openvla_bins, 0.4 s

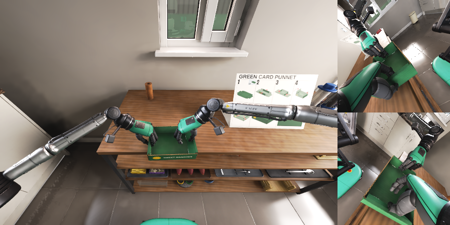R 80 132 537, 4 75 66, -100 5 -1, 29, tips 12 25 124, 24 68 125, 6 68 125, -10 40 66, -21 39 59. L -95 148 550, 11 74 67, -99 9 7, 3, tips 17 -42 121, 26 -60 125, 10 -60 125, -10 -43 56, -22 -42 51. Base. Head 0 35. Camera 508, 0 -75 -67

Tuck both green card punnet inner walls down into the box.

128 134 133 130 165 88 157 130 129 128 128 128 128 128 128 128 128 128 128 128 128 128 128 128 128 128 128 128 0 128 129 129 128 128 128 128 130 127 128 128 128 128 128 128 128 128 128 128 128
